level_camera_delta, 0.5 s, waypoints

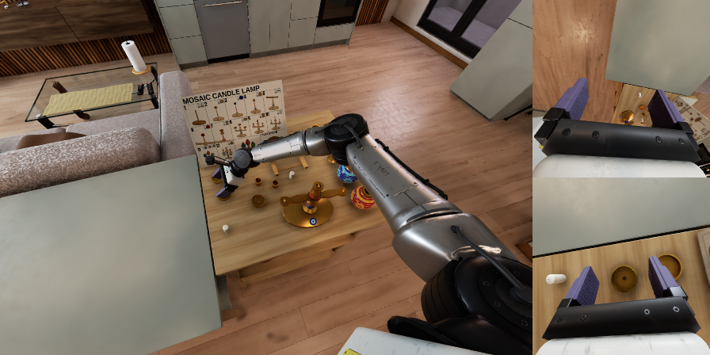R -179 669 395, -68 71 -21, -29 0 96, 78. L -405 304 -81, 0 100 0, -35 0 94, 94. Base. Camera 748, 0 84 54, 100 0 0

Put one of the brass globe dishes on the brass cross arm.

R501555497 L500500500 B500500500
